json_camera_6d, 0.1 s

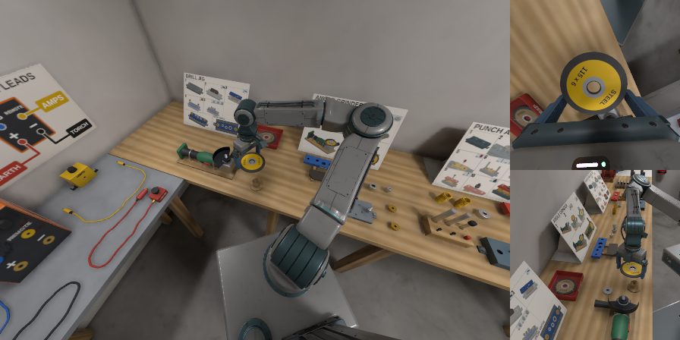R -29 -50 739, 0 62 78, -71 55 -44, 109. Camera 700, 0 -62 -79
{"arm": {"position": [-0.029, -0.050, 0.739], "rotation": [0.707, 0.554, -0.439, -0.707, 0.552, -0.443], "gripper": 0.109}}

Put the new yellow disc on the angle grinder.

{"arm": {"position": [-0.043, -0.056, 0.744], "rotation": [0.959, 0.221, -0.178, -0.284, 0.749, -0.598], "gripper": 0.100}}
